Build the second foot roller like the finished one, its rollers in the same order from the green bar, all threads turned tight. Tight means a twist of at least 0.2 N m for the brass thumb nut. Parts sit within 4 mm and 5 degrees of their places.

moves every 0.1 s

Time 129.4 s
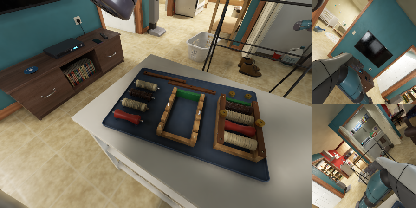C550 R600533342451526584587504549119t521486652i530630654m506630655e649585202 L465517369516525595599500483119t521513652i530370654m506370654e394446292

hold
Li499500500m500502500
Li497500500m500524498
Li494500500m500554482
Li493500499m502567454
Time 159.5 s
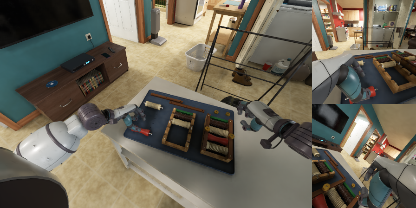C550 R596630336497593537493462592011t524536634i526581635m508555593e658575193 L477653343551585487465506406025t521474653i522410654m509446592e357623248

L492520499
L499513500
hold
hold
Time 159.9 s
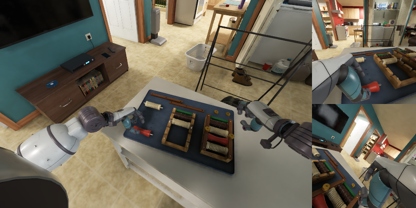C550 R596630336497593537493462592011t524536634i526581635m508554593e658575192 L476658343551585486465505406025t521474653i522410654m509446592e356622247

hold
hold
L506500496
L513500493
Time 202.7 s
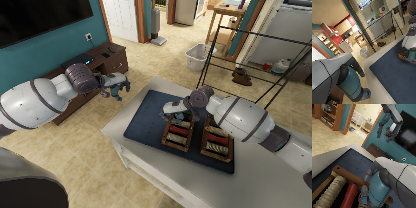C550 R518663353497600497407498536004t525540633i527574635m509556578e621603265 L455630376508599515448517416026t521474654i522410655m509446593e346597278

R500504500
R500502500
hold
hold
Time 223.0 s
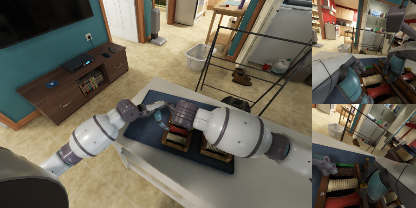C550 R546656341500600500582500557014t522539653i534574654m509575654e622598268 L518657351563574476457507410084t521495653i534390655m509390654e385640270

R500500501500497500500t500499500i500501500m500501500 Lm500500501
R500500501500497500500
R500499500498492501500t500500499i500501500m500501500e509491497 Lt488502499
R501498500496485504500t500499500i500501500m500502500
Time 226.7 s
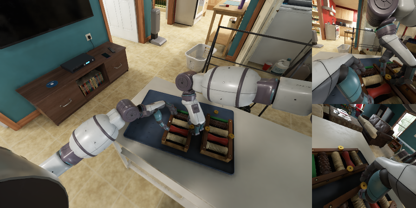C550 R546656342499600505528505404022t522537653i534579654m509579655e611562295 L518657352562574476457507410085t522495653i534390655m509390655e384640270

R499502500500501499500t500505500i500495500m500495500 Lt491499500
R500501501500505500500t500502499i499499500m500498499
R500501501500513500500t501517495i498493498m500492496
R500501502500525500500t503529489i498488495m499486493
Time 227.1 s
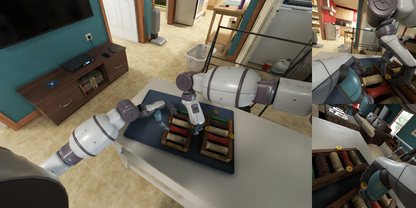C550 R546656342500600505520505402018t521539653i533577655m509577655e612563295 L518657352562574476457507410084t522494653i534390655m509389655e385640270

R500501502500541500500t503529489i498487495m499485493e516510486 Lm500501500
R501501502500554501500t502521493i498490497m499489495
R501501502501559501500t503519494i498491497m500491496e534510469
R501501501501561501500t503522492i498489496m500489495
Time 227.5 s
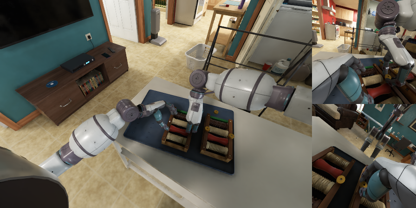C550 R546656342505600504453506412014t521542652i534576654m508575654e620568286 L517657352562574476457507410084t522494653i534390655m509390655e384640270

R501501501501561501500t504525491i497487496m500488495e540505459
R502501501502560502500t504526490i497487495
R501501501502557501500e537497457
R501501500502553501500t504525491e531486464 Lt491500499
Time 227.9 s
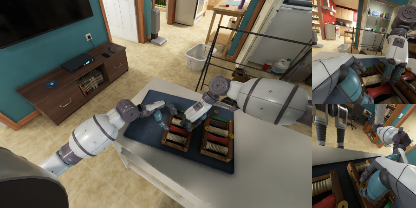C549 R547656342507600500403507478013t521542652i534576654m509575654e635568270 L517656352562574476457507410084t522494654i534390655m509390655e384640271

R500500500502546501500e524481473 L500506500
R500500500502540502500
R500500500502535501500e514487483
R500500501501532501500e509482491
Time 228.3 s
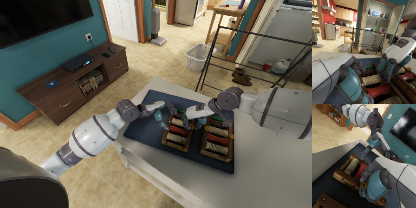C550 R547656342506600497408507538014t521541652i534576654m509575654e643562261 L517657352562574476457507410083t522494653i534390655m509390655e384640270

R500500501501530501500
R500500500501529500500 Lm500499500
R500501499501530500500
R500501500500532500500
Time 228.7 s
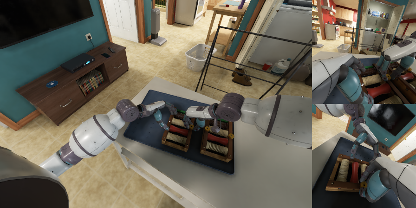C550 R547657341505600496432506573014t521541652i534576654m509575654e646561257 L517657352562574476457507410084t522494653i534390655m509390655e384640270

R500500500500534500500e500527489 Lt492501499
R500501500501538500500
R500501500501542500500e492532499
R500501499501547499500t504524491i498488496m499489495
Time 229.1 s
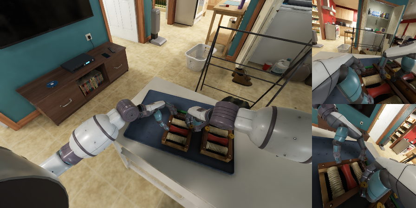C550 R547657341501600494479506598013t521542652i534576654m509575654e644573254 L517657352562574476457507410084t522494653i534390655m509389655e384640270

R499501500500553499500e476535518
R499501500500558499500
R499501501500560499500e460537532
R500501501500554498500 Lm500501500
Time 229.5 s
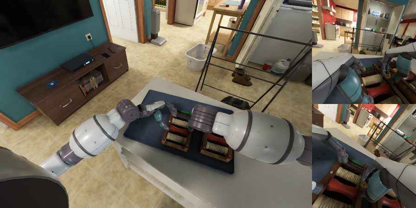C550 R546657341496600496555506583013t521542652i535576654m508575654e633589262 L517657352562575476457507410084t522494653i534390655m509389655e384640270

R500501501499543498500
R501501501499528498500e476518516
R501501501499513498500 Lt491502499
hold
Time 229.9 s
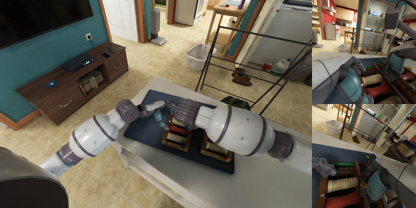C550 R546656341496600498585505552013t521541652i535575654m508574653e623597268 L518657352562574476457507410084t522494653i534390655m509389655e385640270

Lm499501500
Rm500490496
R501500500499499500500t502511496i498495498m500495498
R501500500499498500500t500499500i500501500m500499500
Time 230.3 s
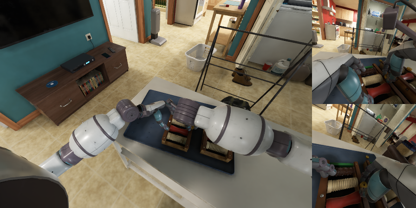C550 R546656341496600498585504553014t521541652i534576654m508575654e623597269 L518657352562574476457507410084t522494653i534390655m509390654e385640270

R501500501499497500500m500501500
R501500500499497500500 Lt491501500
R500499500499492499500t500501500i500501500m500502500
R500497501499485499500t500500499i500502500m500502500
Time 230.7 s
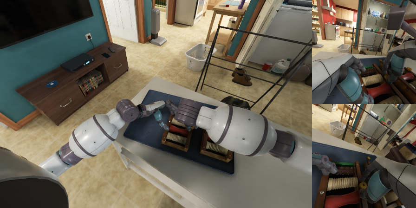C550 R546656341497600497580504560019t521538653i535578654m508577654e624595268 L517657352562574476457507410084t522494654i534390655m509390654e384640270

R500495502499470500500t500499500i500503500m500503500e523476489
R501494501499453501500t500499499m500503499e536465478
R501493500499443501500t500499500i500501500e541460471
R501495499499441501500t500499500i500499500m500501500e538462469
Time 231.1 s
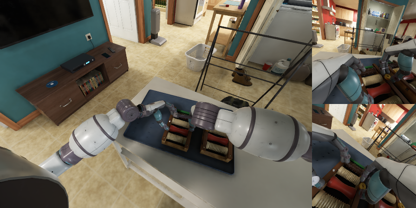C550 R546654341501600494526506596023t521537652i535580654m508580653e636583261 L517657352562574476457507410083t522494654i534390655m509390654e384640270

R501497500499444501500t500498501i499500501m500501501e530464474 Lt491502499
R501498501499449502500
R501499502499454502500m501501501e515468491
R501500502499460502500i500501500
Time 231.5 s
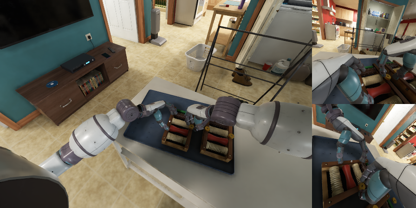C550 R547653341505600495456507590025t521535653i534580655m509581654e645569255 L517657352562574476457507410083t522494654i534390655m509390654e384640270

R501500502499464502500
R500500502499466502500i500501500e500472511
R499500502499468502500e496471516 Lt491503498m501500500
R500500502499470501500
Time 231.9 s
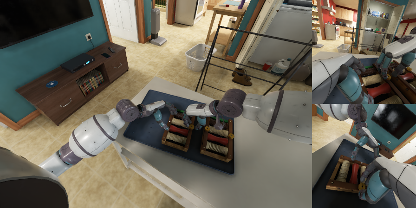C550 R547653342506600497420507559026t521535653i534581655m509581655e645558259 L517657352562575476457507410084t522494653i534390655m509390654e384640270

R500500502499470501500e492487515
R500501501498468500500
R500500501499467500500e489506515
R500501501498463500500 Lm499500500
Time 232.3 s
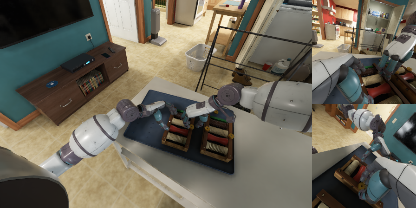C550 R547653342507600500402507517026t521535653i534581655m509581655e642556264 L517657352562575476457507410084t522495653i534390655m510390654e384640270

R500501501498458500500e481515523 Lt491501500
R499501501498452500500
R498501501498446500500e468508538
R498501502498441499500 Lt491501499
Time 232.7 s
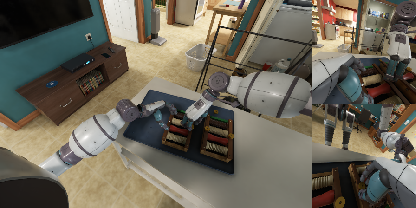C550 R547653342505600503414506448026t521535653i534581655m509581655e633561275 L517656352562575476457507410084t522494653i534390655m509390654e384640270

R498500502498439499500e457497544
R498500501498438499500
R498502500499438498500e459490536
R498507498499441498500
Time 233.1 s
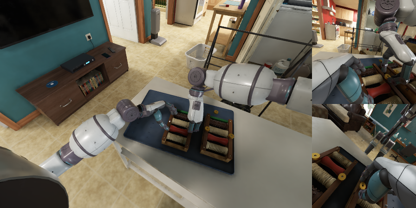C550 R546654343500600506485506401026t521535653i534581655m509581655e617560291 L517657352562575476457507410084t522494653i534390655m509390654e384640270

R499507499499450498500e472490523
R500507499498463498500e480493516
R501504500499480498500e489495509
Lt491500500
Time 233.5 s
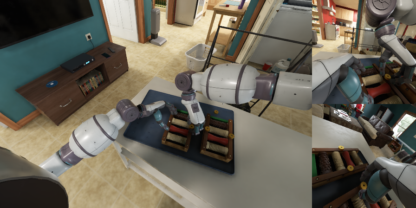C550 R546656342499600504529504404026t521535653i534581655m509581655e609557297 L517656351562574476457507410084t522494653i534390655m509390654e385640270

R500500500500499499500
hold
Lt491501499
R500501501i500499500m500499500
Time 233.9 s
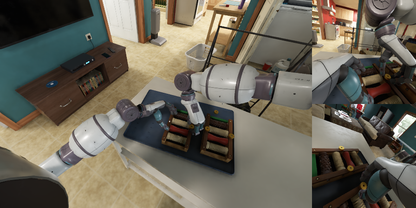C550 R546655342500600504530504405026t521535653i534581655m509581655e609557297 L517656351562574476457507410083t522494653i534390655m509390654e384640270

R500502501t501504500i500495500m500496500
R500503500t501505500i500494500m500495500
R500502500501501500500i500494500m500494500
R500501500501502501500t500501500i500499500
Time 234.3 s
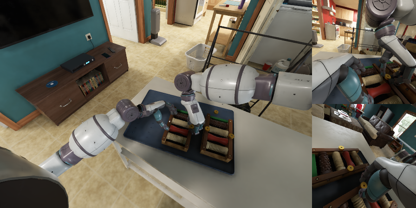C550 R546656342500600505529505404018t521538653i534577655m509576655e609557297 L517656351562574476457507410084t522494653i534390655m509390654e384640270

R500501501500508501500t501513496i498493497m499494497
R500501502500516500500t503525491i497487495m499490494
R500501502500530500500t503527490i498486495m499489494e511508491
R500501502501545501500t502518494i499490497m500493497
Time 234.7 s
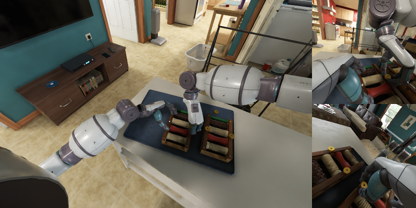C550 R546656342501600505497505400014t522541652i534576654m509575653e612560295 L517656351562574476457507410084t522494653i534390655m509390654e384640270

R501500502501555501500t501518494i498489496e529510475 Lt491501499
R501500502501558501500t502521493i497487496m499491497
R501500502501558501500t502524491i497486495m499489495e537506465
R500501501501558502500t505526490i496487495m499485493e539503462
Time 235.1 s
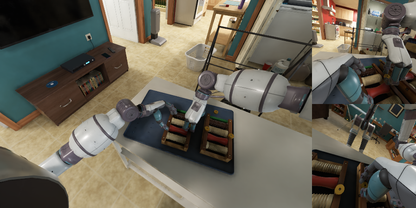C550 R547656342506600503425507434012t518542652i535572653m508577654e624564284 L517657352562575476457507410084t521494653i534390655m509390654e384640271

R499501501501558502500t508525491i496491497m500486494
R501500501501556502500m500486494e536496460
R501500501502551502500
R500501501502546501500e523484473
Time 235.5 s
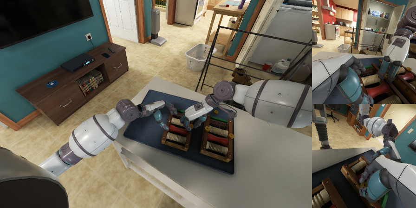C549 R547656342506600498400507505012t521542652i534574654m508576654e638561269 L517656352562575476457507410083t521494653i534390655m509390654e384640271

R500501501502540501500t503522492m500487495e516475483 Lt492502500
R500501501502534501500t503521492i497490496m500488495
R501501501501530500500t502520493e507475495
R501500500501527500500t502519493m501490495e503478499
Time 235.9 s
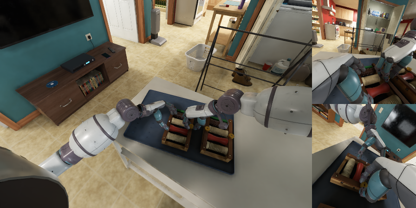C549 R547657342505600497414506551013t522542652i534574654m508576654e642552264 L517657352562575476457507410083t522493654i534390655m509390654e384640271

R501500500501526500500i498490497 Lt492502499
R501500500500527500500t502520493m501489495 Lt492503499
R501501500500529500500t502521493i497489496m500488495
R501501499500532500500
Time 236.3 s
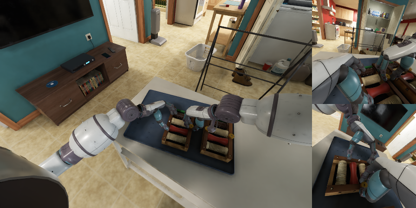C550 R546657342503600495441506580013t522542652i534575654m509576654e644554261 L517657352562575476457507410084t522494654i534390655m509390654e384640270

R501500499501536500500e502535487
R501501500501541499500 Lt492503499
R501501500501546499500e490537502
R501501500500552499500
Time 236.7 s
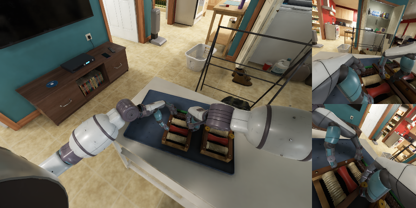C550 R546656341500600495497505600013t522542652i534575654m509576654e644569258 L517657352562575476457507410083t522494654i534390655m509390654e384640270

R501501500500556499500e474536522 Lt492503499
R501501500500558499500e466535529
R501501500500559498500
R501501501499552498500e462533528
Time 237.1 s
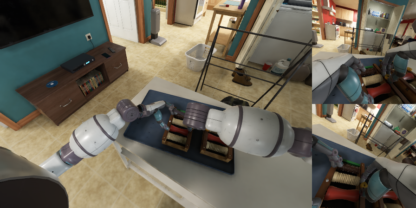C550 R546657341495600497571505570013t521541653i534574654m509576654e632584267 L518657352562574476457507410083t523494654i534390655m509390654e385640270

R500501501499542498500i498491497m500489495
R500501501499527498500
R501501500499512499500 Lm500499500
Rt502520493 Lt492504498
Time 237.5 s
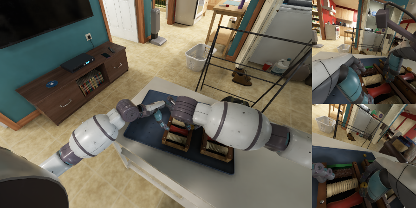C550 R546657341495600498590505544013t521541653i534574654m509576654e622592272 L518657352562574476457507410083t523494653i534390655m509390654e385640270

Lt491504498
hold
Lt491504499
Lt491502499
Rt501512496i499495498m500494497 Lm500500501
R500500500499498500500t500502500i500499500m500499500 Lt491501500
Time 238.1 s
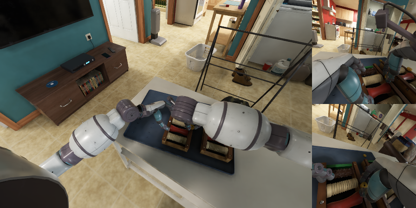C550 R546657341496600498590505544014t521541653i534574654m509576654e622592273 L517657352562574476457507410085t523495652i534390655m509389654e385640270

R500500500500497500500t500499500i500501500m500501500
R500500500500497500500e503494501 Lt491500500m500501500
R500500500499494500500i500501500m500501500
R501497500499487501500t500499500i500501500m500501500
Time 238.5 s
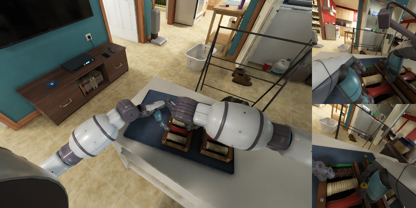C550 R546656341496600498587505548018t521539653i534576654m509577654e623590273 L517657352562575476457507410084t523495653i534390655m509390655e384640270

R502495499500476502500t500497500i500503500m500504500 Lt491500499
R502493499501460502500i499503499e533471478
R501494499501447501500e539463472 Lm499500500
R501494500501442500500i500501500e539461468 Lm499501500
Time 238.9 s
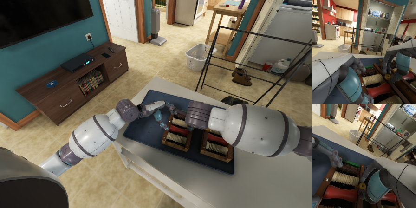C550 R547654341497600496552505585024t521536653i534579653m509581654e635580265 L517657352562574476457507410084t522494653i534390655m509389655e384640270

R501496500500442501500t500499500i500501501e533464468
R501497501500446501500i500501501e526466474
R501499501501450502500i500501501
R500501501501455502500i500501500e512466494 Lt491500499
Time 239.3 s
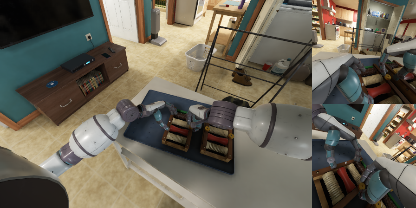C550 R547653341502600495477505597025t521535653i534580654m509581654e645566256 L517657352562574476457507410084t522494653i534390655m509389655e384640270

R501500502500459502500i500501500
R500499503500464501500 Lm499501499
R500499503500469501500 Lt491499500
R500501502500472501500
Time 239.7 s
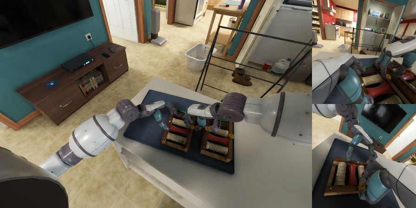C550 R547653341503600497431505572026t521535653i534581654m509581654e646552259 L517657351562574476457507410084t522494653i534390655m509390654e384640270

R500500502500474501500 Lm500501500
R500500502499474500500
R500500502499474500500
R499501502500470500500e495527503 Lt491500499m500500501
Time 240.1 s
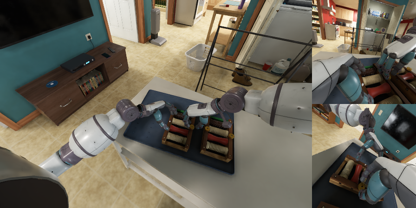C550 R547653342504600499409504542026t521535653i534581654m509581654e643549264 L517657351562575476457507410083t522494653i534390655m509390654e384640270

R500501501500466500500
R500501501500459500500e487538510
R500500502500453500500
R499502501499448499500
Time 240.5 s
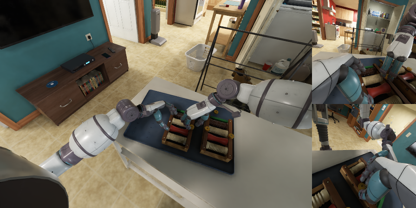C549 R547653342503600502401504486026t521535653i534581654m509581654e638563268 L517657352562575476457507410083t522494653i534390655m509390655e384640270

R499500503500444498500
R498501502500442498500e462500543 Lm500499500
R498501501500441498500
R499502501500441498500e461491539
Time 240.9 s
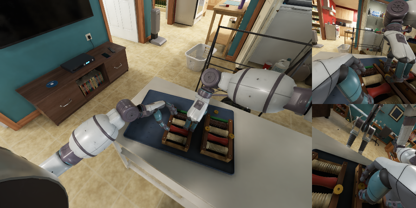C550 R547653342500600506443504418026t521535653i534581654m509581654e625565283 L517657351562575476457507410083t522494653i534390655m509390654e384640270

R499504501500441497500 Lm500499500
R500505501501446497500e468482530
R500508499501456497500e475482522
R501506500501470498500e484486514
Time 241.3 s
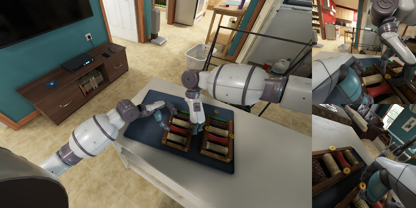C550 R546655342496600506514506401026t521535653i534581654m509581654e613559294 L518657351562574476457507410084t522494653i534390655m509390654e385640270

R501504500500485498500
Lt491500500
hold
hold
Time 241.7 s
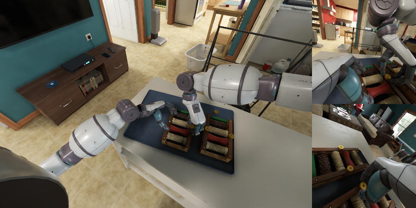C550 R546656342497600505528506404026t521535653i534581654m509581654e611558296 L517657352562575476457507410084t522494654i534390655m509389654e384640270

R500502501500500499500t500502500i500497500m500497500 Lt491501499
R500503501500500498500t500504500i500495500m500495500
R500502501500502498500 Lt497499500i500502500m500502500
R500501501500504499500t500504500i500495500m500495500 Lt499494500i500504500m500504500
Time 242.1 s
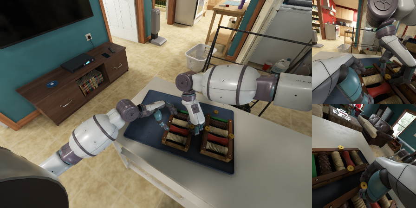C550 R546656342499600505527505404020t521538653i534578655m509577654e610558296 L517657352562575476457507410084t522494654i534390655m509389654e384640270

R500501501500511500500t501505499i499497499m500498499 Lt499492500i500505500m500505500
R500501501500520500500t502519494i498490497m500492496 Lt498493500i500503500
R500501502500536500500t504531488i497484494m499486493e515509488 Lt498495500i500500501m499502500
R500501503500549501500 Lt497499500i500498500m499501500
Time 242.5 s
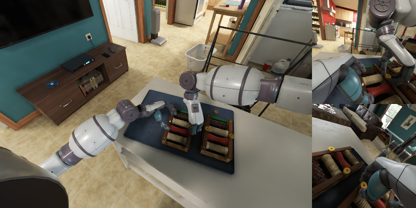C550 R546656342502600505497505400015t521541652i534577655m509575654e613561294 L517657352562575477457508410076t525489654i534394655m510392654e384640270

R501500502501556501500t503523492i498486495m499489496e531510473 Lt497501500i500498500m499499500
R501500501501557501500t503526490i497484494m500488495e536506467 Lt497502499
R500500501501558502500t504528489i496484494m500486494 Lt497503500i500498500
R500500501501558502500i495486495e539503460
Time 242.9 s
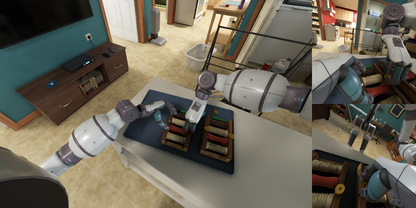C550 R547656342506600503426506433012t519543652i535573653m508577654e626564282 L517657352562575477457508410077t524489653i534392655m509392654e384640270

R501500501502556501500t506526490i496489496m499483493 Lt497503500m500499500
R501500501502553501500t504525491m500485494e533492462
R501500500502548502500 Lt497504500
R501500501502543501500t503523492i497490497m500488495e521485475
